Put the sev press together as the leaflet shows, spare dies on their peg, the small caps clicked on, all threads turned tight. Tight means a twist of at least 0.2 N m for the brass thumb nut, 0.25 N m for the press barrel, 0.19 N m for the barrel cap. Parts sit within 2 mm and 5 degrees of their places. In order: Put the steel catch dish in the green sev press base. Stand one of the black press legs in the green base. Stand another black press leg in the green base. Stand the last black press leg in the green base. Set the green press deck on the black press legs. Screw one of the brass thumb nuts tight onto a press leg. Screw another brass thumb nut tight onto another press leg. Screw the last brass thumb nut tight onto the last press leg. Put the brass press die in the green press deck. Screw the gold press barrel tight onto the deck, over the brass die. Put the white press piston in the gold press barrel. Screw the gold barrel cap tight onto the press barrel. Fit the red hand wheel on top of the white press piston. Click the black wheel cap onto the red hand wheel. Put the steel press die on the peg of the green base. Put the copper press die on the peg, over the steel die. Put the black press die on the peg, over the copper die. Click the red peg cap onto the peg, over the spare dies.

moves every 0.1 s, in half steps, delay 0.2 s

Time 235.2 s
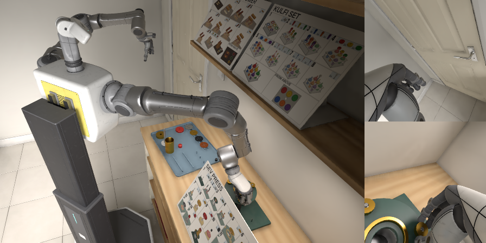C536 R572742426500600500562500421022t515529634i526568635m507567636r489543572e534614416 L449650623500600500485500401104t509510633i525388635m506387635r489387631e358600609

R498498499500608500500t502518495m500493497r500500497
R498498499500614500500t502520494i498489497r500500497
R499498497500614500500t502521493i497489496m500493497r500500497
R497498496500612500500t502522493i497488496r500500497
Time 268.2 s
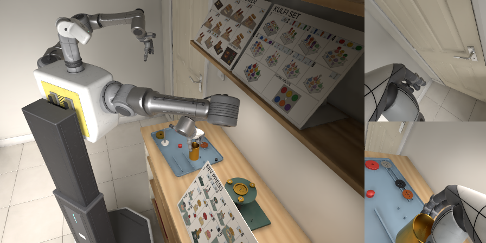C536 R521727497499600501566500575048t513518634i526583635m507583635r489546560e537619421 L449650623500600500485500401104t509510633i525388635m506387635r489387631e358600609

R569482426499538497500t502526494
R570482424498538499500t502526494
R570480424498538499500t502526494
R570480424498538499500t502526494
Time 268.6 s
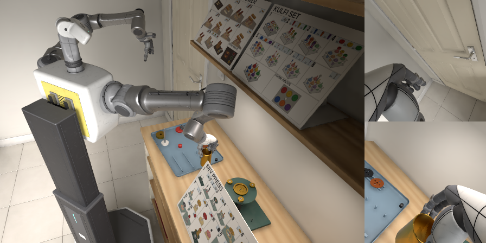C536 R536724481500600501584500555048t513518634i526583635m507583635r489546560e532606416 L449650623500600500485500401104t509510633i525388635m506387635r489387631e358600609

R569480426498538499500t502526494
R570482424498540499500t501526494
R570482424499538497500t501526494
R570480424499538497500t501526494
